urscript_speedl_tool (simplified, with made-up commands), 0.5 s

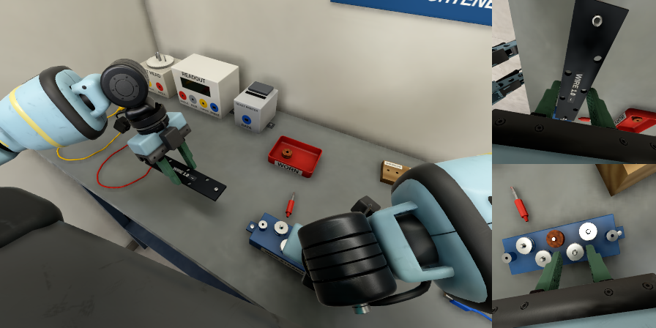R 128 417 129, 17 94 28, 86 0 -51, 38. L -142 394 314, 29 94 -18, 51 1 86, 43. Base. Camera 485, 0 76 65, 100 0 0

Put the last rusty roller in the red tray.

right: speedl(in_tool([0.063, -0.051, 0.018, 0.00, 0.03, 0.00]), a=5)
right: rq_move(163)
left: speedl(in_tool([0.000, 0.000, 0.000, 0.00, 0.00, 0.00]), a=5)
left: rq_move(183)
set_base([0.000, 0.000, 0.000])
